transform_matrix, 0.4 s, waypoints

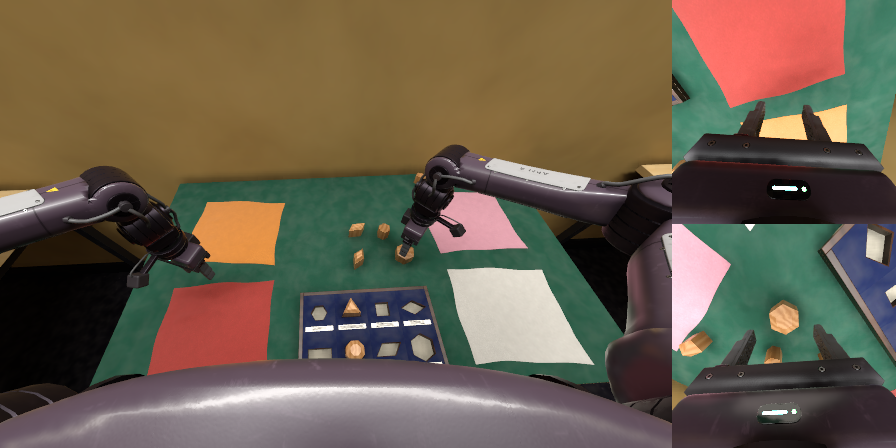R 495 -222 898, 1 0 -100, -81 59 -1, 83. L 380 349 943, 0 0 -100, 30 95 0, 53. Base. Head 0 54. Camera 128 1 1505, 58 0 -82, 0 -100 0
right matrix: -0.588 -0.809 0.005 0.495 -0.809 0.588 -0.004 -0.222 0.001 -0.007 -1.000 0.898; gripper: 0.083
left matrix: -0.954 0.298 -0.004 0.380 0.298 0.954 0.002 0.349 0.005 0.001 -1.000 0.943; gripper: 0.053
base: 0.000 0.000 0.000
head: 0.001 0.951

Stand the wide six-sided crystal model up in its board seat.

right matrix: -0.588 -0.809 0.003 0.495 -0.809 0.588 -0.001 -0.222 -0.001 -0.003 -1.000 0.871; gripper: 0.078
left matrix: -0.955 0.298 -0.004 0.380 0.298 0.955 0.002 0.349 0.005 0.000 -1.000 0.943
head: -0.001 0.950
